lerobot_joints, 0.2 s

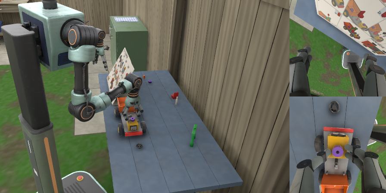R joints -15 4 117 5 -103 -154, 333 -252 921, -1 0 -100, -92 40 1, 34, tips 0 -26 146, 12 25 146, -12 25 147. L joints 20 16 88 15 -108 89, 515 335 990, 0 0 -100, 0 -100 0, 126, tips 0 75 145, 12 -74 147, -12 -74 147. Torso joints 883. Base. Camera -454 -1174 1778, 59 62 -51, 74 -67 4
{"right_j1.pos": -14.7, "right_j2.pos": 4.4, "right_j3.pos": 117.5, "right_j4.pos": 4.5, "right_j5.pos": -102.9, "right_j6.pos": -154.4, "right_grip.pos": 27, "right_thumb_x.pos": 0.0, "right_thumb_y.pos": -26.0, "right_thumb_z.pos": 145.8, "right_index_x.pos": 11.5, "right_index_y.pos": 25.0, "right_index_z.pos": 146.4, "right_middle_x.pos": -11.5, "right_middle_y.pos": 25.3, "right_middle_z.pos": 146.7, "left_j1.pos": 20.2, "left_j2.pos": 15.6, "left_j3.pos": 88.2, "left_j4.pos": 15.4, "left_j5.pos": -108.4, "left_j6.pos": 89.4, "left_grip.pos": 100, "left_thumb_x.pos": 0.0, "left_thumb_y.pos": 75.1, "left_thumb_z.pos": 145.4, "left_index_x.pos": 11.5, "left_index_y.pos": -74.1, "left_index_z.pos": 146.5, "left_middle_x.pos": -11.5, "left_middle_y.pos": -74.1, "left_middle_z.pos": 146.5, "t1.pos": 882.7, "forward.pos": 0.0, "left.pos": 0.0, "turn_left.pos": 0.0}

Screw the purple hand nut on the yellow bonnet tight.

{"right_j1.pos": -15.1, "right_j2.pos": 4.7, "right_j3.pos": 117.6, "right_j4.pos": 5.0, "right_j5.pos": -102.0, "right_j6.pos": -164.7, "right_grip.pos": 27, "right_thumb_x.pos": 0.0, "right_thumb_y.pos": -25.9, "right_thumb_z.pos": 145.9, "right_index_x.pos": 11.5, "right_index_y.pos": 24.5, "right_index_z.pos": 146.3, "right_middle_x.pos": -11.5, "right_middle_y.pos": 25.2, "right_middle_z.pos": 146.7, "left_j1.pos": 20.1, "left_j2.pos": 15.6, "left_j3.pos": 88.3, "left_j4.pos": 15.4, "left_j5.pos": -108.4, "left_j6.pos": 89.4, "left_grip.pos": 100, "left_thumb_x.pos": 0.0, "left_thumb_y.pos": 75.2, "left_thumb_z.pos": 145.4, "left_index_x.pos": 11.5, "left_index_y.pos": -74.1, "left_index_z.pos": 146.5, "left_middle_x.pos": -11.5, "left_middle_y.pos": -74.1, "left_middle_z.pos": 146.5, "t1.pos": 882.7, "forward.pos": 0.0, "left.pos": -0.1, "turn_left.pos": 0.0}
